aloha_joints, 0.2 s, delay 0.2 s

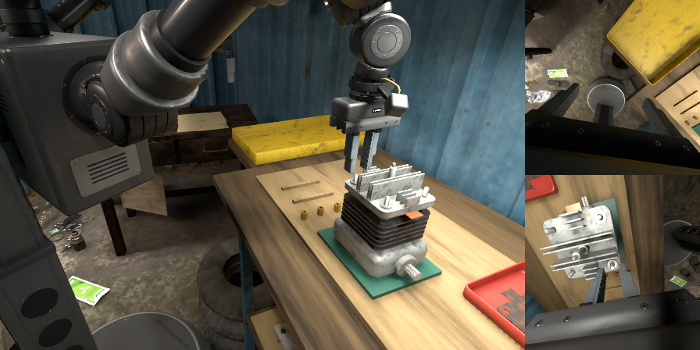R joints 2 127 -6 123 -64 28 -111, 330 -525 1046, 1 0 -100, -85 52 -1, 24. L joints 127 0 -114 76 -77 42 163, 550 48 1102, 0 0 -100, 0 -100 0, 110. Torso joints 683. Camera -173 -690 1297, 70 53 -48, 61 -79 0
[2.219, 0.000, -1.988, 1.325, -1.347, 0.727, 2.840, 1.00, 0.030, 2.221, -0.103, 2.153, -1.123, 0.491, -1.938, 0.22, 0.683]

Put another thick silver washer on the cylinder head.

[2.218, 0.001, -1.989, 1.324, -1.346, 0.727, 2.838, 1.00, -0.175, 2.287, 0.038, 2.013, -1.068, 0.544, -1.925, 0.22, 0.683]
